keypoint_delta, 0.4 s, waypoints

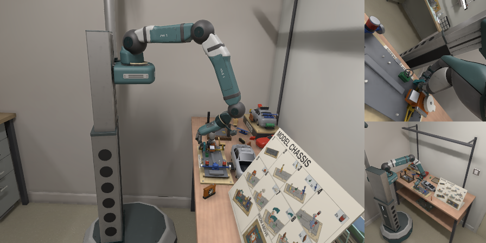R 120 478 1082, -4 95 31, -100 -6 5, 3, tips 15 38 124, 21 55 125, 4 56 125. Base. Camera 539, 1 32 95, 100 -3 0

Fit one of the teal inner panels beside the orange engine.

R500503501495500500504501499t503518493i499488495m500494497 B500500500
